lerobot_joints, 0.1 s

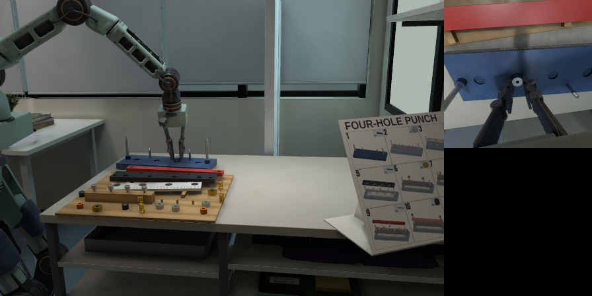R joints 4 54 12 83 9 42 92, 613 114 58, 2 27 -96, -100 10 0, 21. Torso joints 391. Base. Camera 684 -1317 439, 6 97 -25, 100 -7 -2
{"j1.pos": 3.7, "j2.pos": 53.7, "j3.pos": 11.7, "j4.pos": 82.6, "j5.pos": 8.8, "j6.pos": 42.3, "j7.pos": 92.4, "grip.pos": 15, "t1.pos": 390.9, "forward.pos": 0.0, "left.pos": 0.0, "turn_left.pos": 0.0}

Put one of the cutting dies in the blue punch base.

{"j1.pos": 3.6, "j2.pos": 54.1, "j3.pos": 11.7, "j4.pos": 82.6, "j5.pos": 8.8, "j6.pos": 41.8, "j7.pos": 92.2, "grip.pos": 0, "t1.pos": 390.9, "forward.pos": -0.1, "left.pos": -0.2, "turn_left.pos": 0.0}
